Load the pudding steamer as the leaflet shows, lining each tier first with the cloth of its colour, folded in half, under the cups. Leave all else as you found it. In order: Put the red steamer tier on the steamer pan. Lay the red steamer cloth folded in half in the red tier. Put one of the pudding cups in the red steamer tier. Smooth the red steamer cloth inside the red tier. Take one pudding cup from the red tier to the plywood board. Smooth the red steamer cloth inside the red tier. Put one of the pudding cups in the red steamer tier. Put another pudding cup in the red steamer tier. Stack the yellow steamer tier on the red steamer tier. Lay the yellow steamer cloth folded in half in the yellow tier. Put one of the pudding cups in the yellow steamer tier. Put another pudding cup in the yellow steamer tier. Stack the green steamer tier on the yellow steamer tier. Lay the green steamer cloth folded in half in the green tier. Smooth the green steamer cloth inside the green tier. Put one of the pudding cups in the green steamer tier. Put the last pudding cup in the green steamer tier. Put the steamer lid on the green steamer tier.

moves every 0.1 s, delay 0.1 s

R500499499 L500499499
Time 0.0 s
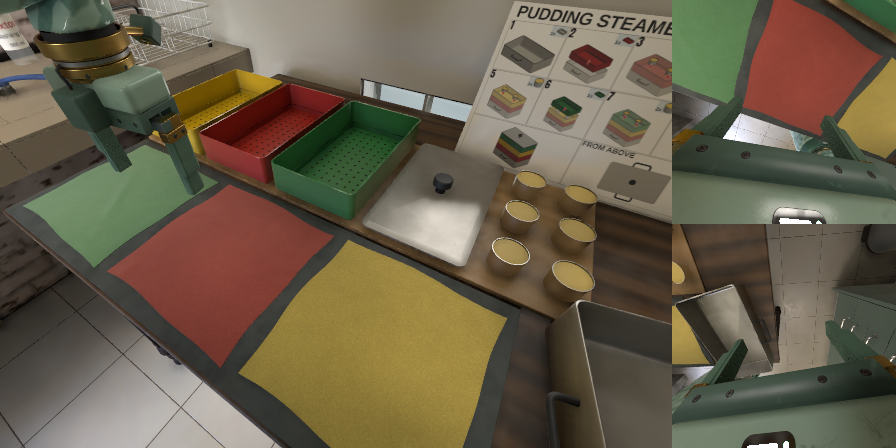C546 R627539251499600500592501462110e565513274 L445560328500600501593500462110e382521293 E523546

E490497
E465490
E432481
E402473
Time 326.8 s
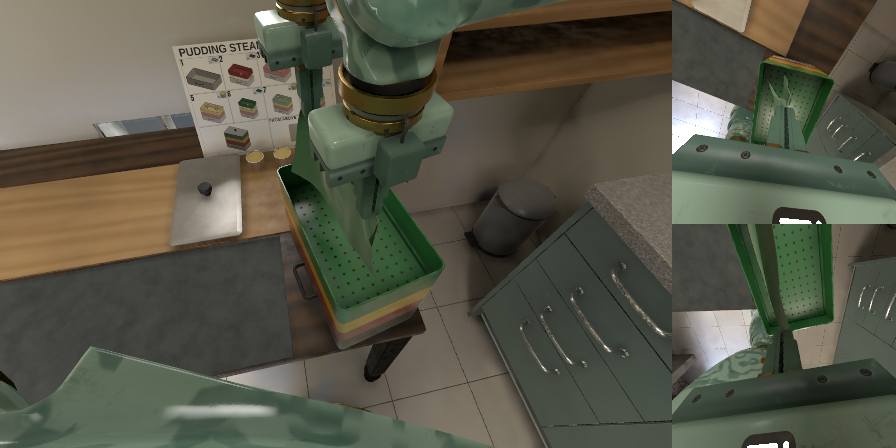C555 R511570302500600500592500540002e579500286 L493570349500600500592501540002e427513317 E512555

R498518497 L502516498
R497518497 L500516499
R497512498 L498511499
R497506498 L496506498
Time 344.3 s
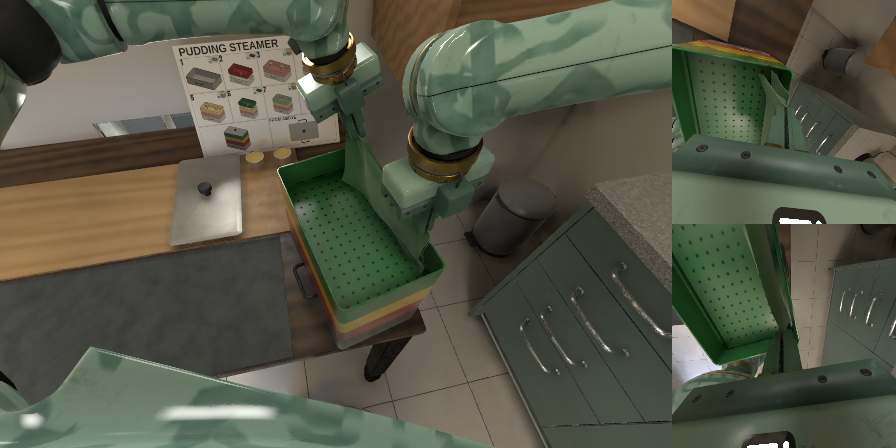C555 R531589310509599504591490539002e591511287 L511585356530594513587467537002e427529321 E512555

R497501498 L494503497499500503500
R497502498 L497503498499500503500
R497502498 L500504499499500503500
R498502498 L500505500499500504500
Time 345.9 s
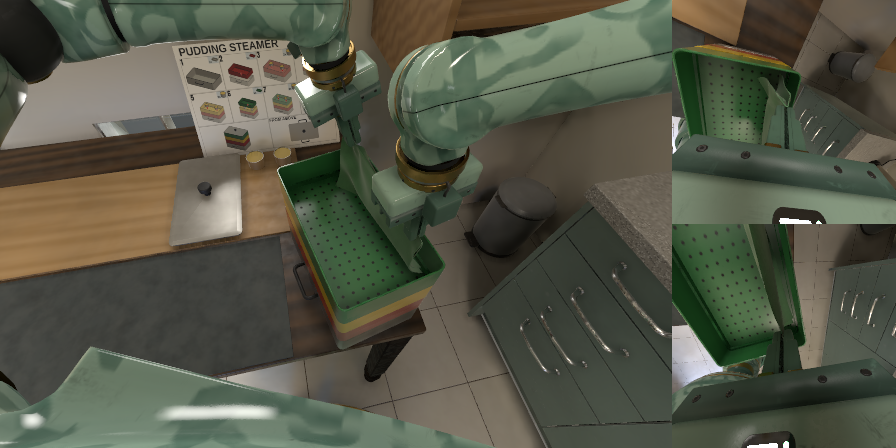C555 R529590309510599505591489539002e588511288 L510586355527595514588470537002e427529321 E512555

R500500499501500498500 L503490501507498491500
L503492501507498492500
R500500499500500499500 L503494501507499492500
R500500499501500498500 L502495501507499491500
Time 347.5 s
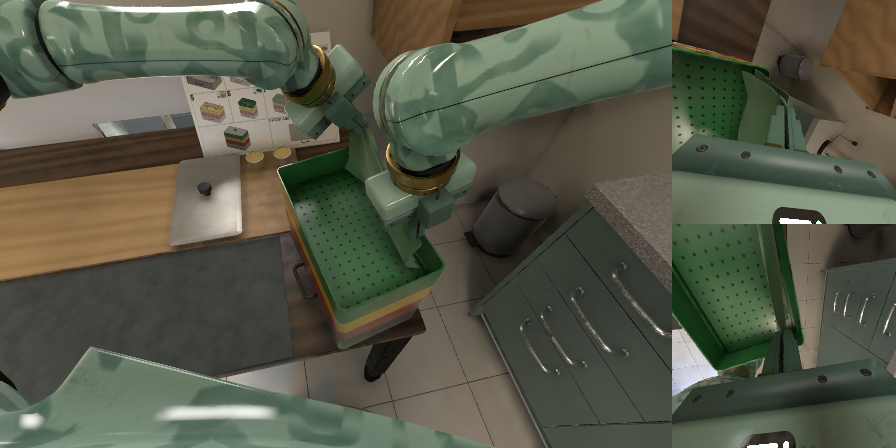C555 R529591309516598507591483538002e584509288 L513580356553576538570436530002e413535317 E512555

hold
hold
hold
hold
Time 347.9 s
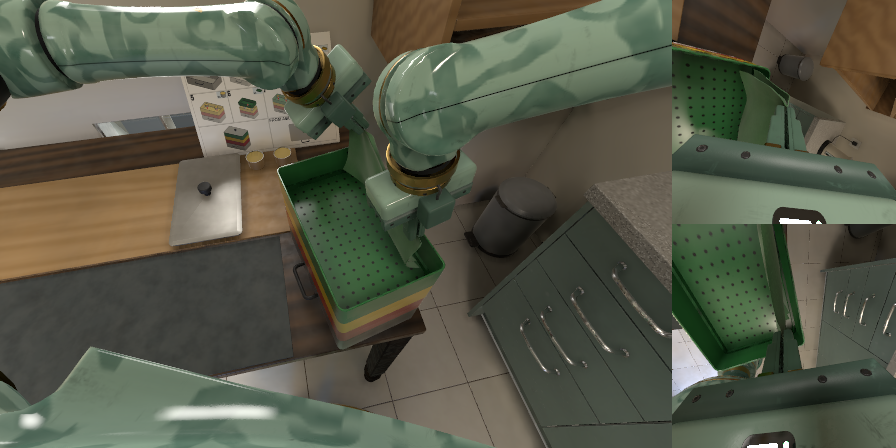C555 R529591309516598507591483538002e584509288 L513580356553576538570436530002e413535317 E512555

hold
hold
hold
hold
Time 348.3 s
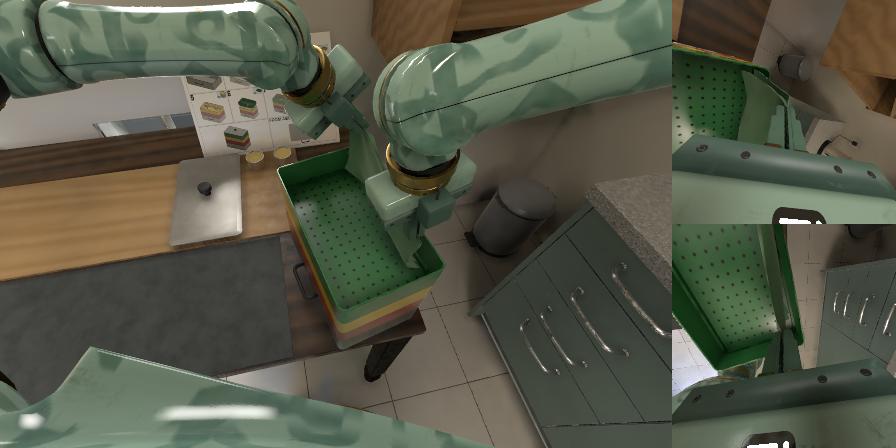C555 R529591309516598507591483538002e584509288 L513580356553576538570436530002e413535317 E512555

hold
L500500500500502501500
L500500499499505502500
L500500499498507504500
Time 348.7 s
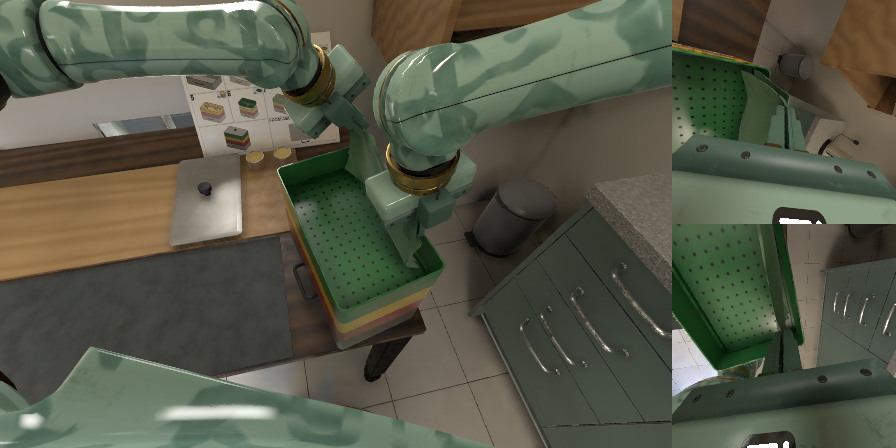C555 R529591309516598507591483538002e584509288 L513580356553577536572437529002e413535317 E512555

L500500499498509505500
R501500499500500501500 L500500498497511505500
L500500498497511505500
R500499498 L501499498497511505500
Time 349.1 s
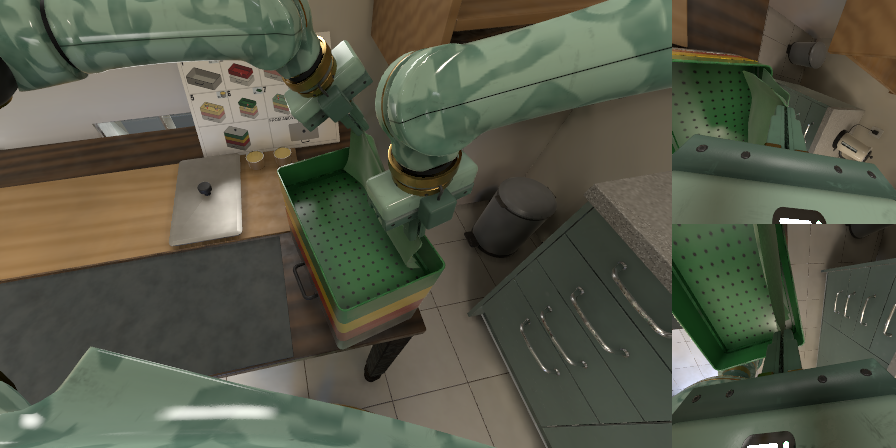C555 R529591309515599507591483538002e585509288 L513581356552581525580443520002e415534318 E512555

R500499498499500501500 L500499498498511505500
L500500498498510505500
R500500499 L500500498497510505500
L500499499497511506500
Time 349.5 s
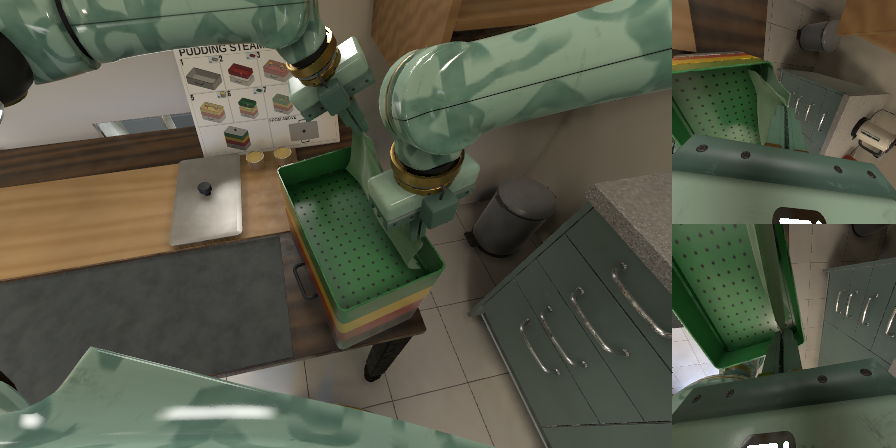C555 R529590309514599506591485539002e586510288 L513581355549586514586450509002e418534319 E512555

R500500499 L500499498497511506500
R501500498500500501500 L499500498498510505500
L499500498498510505500
L500500499497510505500
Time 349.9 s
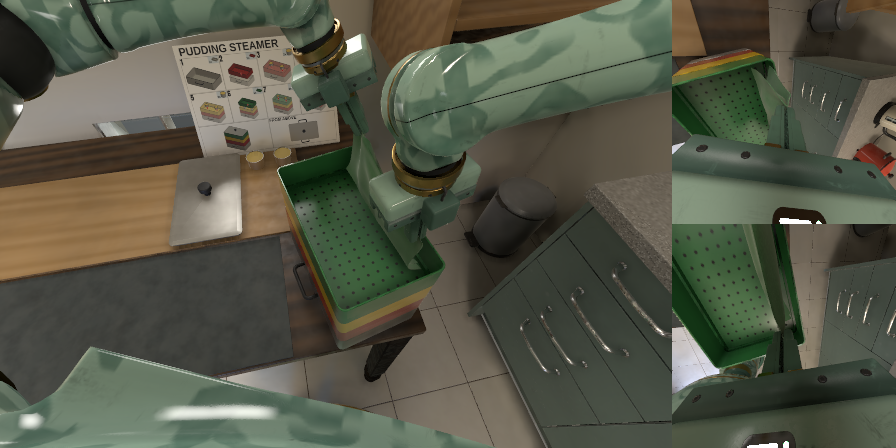C555 R529591308513599506591485539002e586510288 L513581355543590503590457496002e423533320 E512555

R500499499499500500500 L500499499498508504500
L499499499499506503500
L499499499499504502500
L500500499499502501500
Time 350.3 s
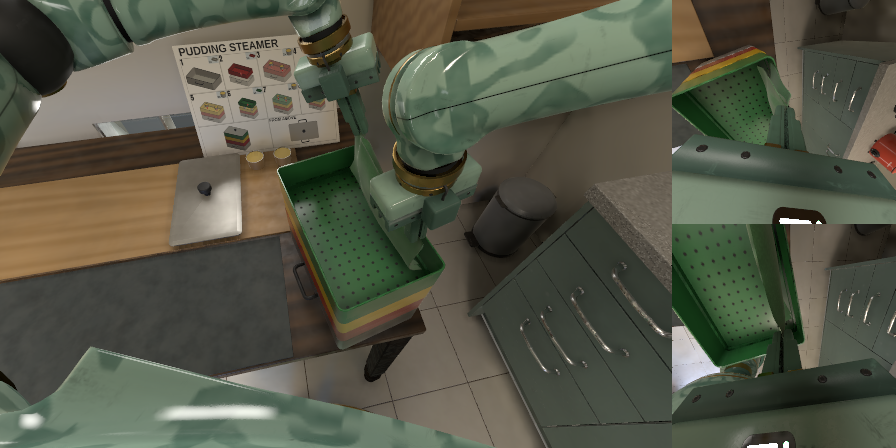C555 R529590308513599505591486539002e587510288 L512581354538593495592462487002e428532321 E512555

L500500500
hold
hold
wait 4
L500501500500502500500
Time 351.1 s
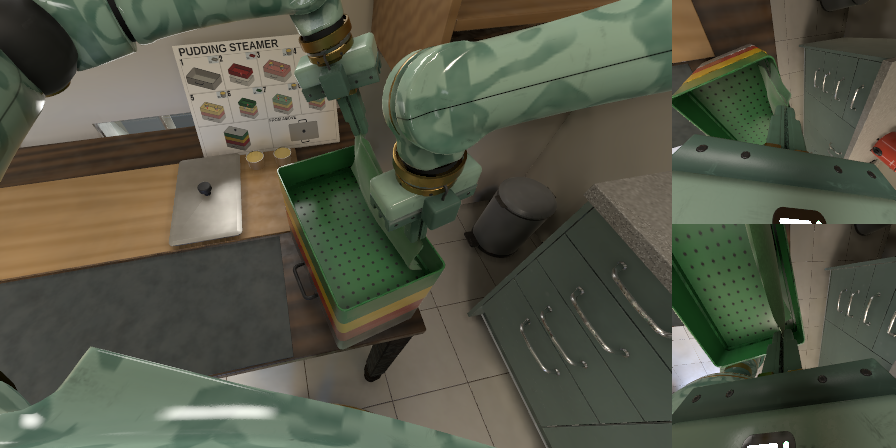C555 R529590308513599505591486539002e587510288 L512581354537593494592462486002e428532321 E512555

R500500499 L501502500500504500500
L502503500500506500500
R501500498 L502504500501507500500
L501505500501507500500
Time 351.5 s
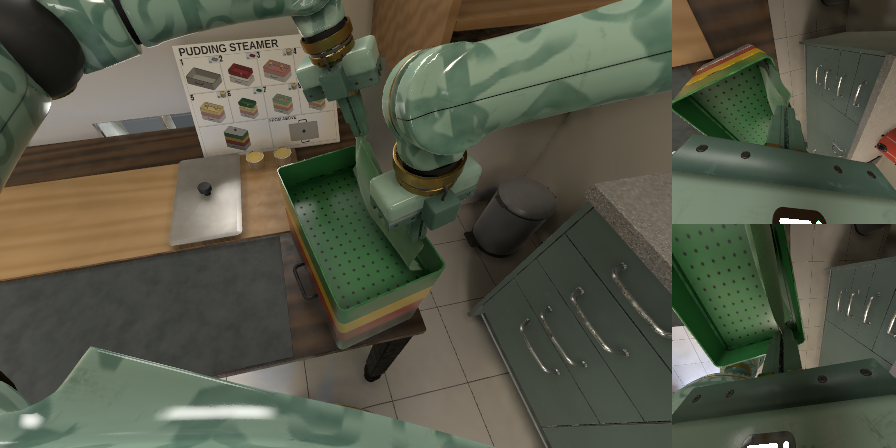C555 R529591308513599505591486539002e587510288 L513582354537593492591462481002e430533322 E512555

L499506500500506500500
R499499499 L497505499500504500500
L496503498
L495502497
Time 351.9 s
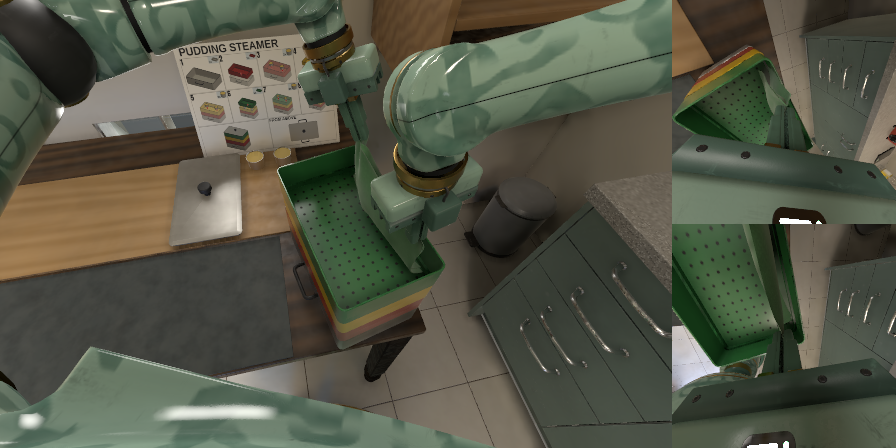C555 R529591308513599505591486539002e587510288 L513585354536593489589462473002e431535322 E512555

R499500498 L494502497
L494502497
R499500499 L494502497
R499500499 L493501497
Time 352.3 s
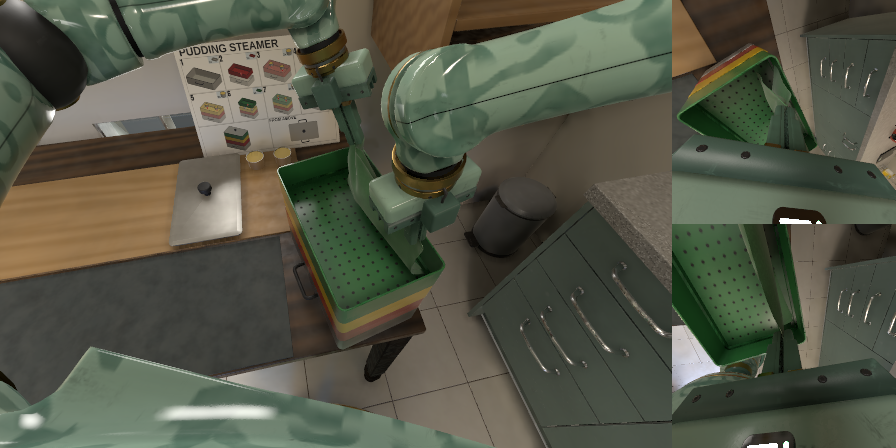C555 R529591308513599505591486539002e587510288 L510586353536593489589462473002e428536322 E512555

R498500499 L493501497
L494501497
R499499499 L494501498
R499500498 L494501498
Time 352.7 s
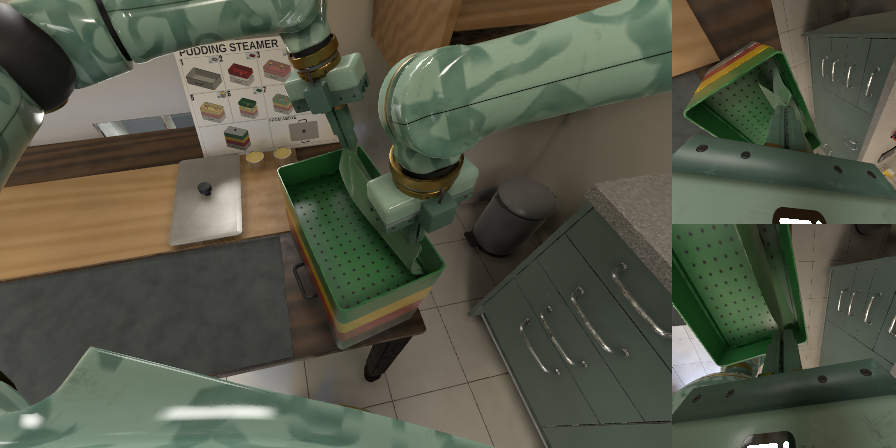C555 R528591307513599505591486539002e586510288 L508586352536593489589462473002e425537321 E512555

R499500498 L495501498
L496500498
L497500498
hold
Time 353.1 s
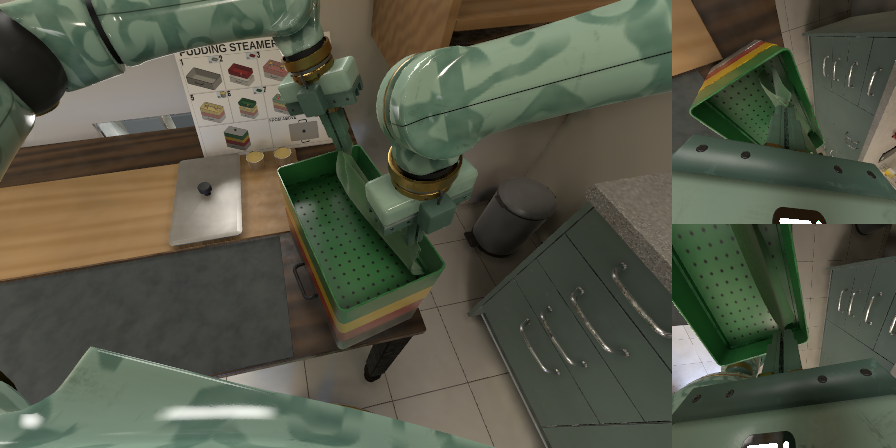C555 R528591307513599505591486539002e586510288 L505587351536593489589462473002e423537320 E512555

hold
hold
L501500501500499500500
L503501502500499501500
R500500499 L506503503501498501500
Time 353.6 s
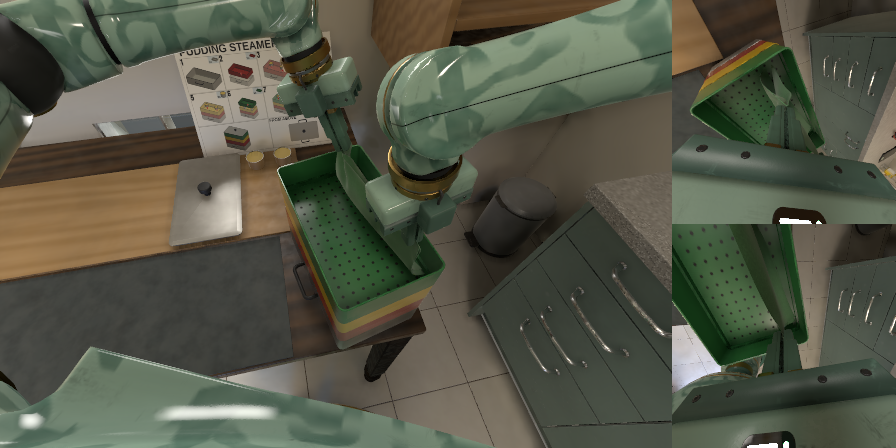C555 R528591307513599505591486539002e586510288 L505587351536593489589462474002e422537320 E512555

L507504503501497501500
L507504503501497501500
R499500499 L507504504501497501500
R498501499 L504505503501495503500
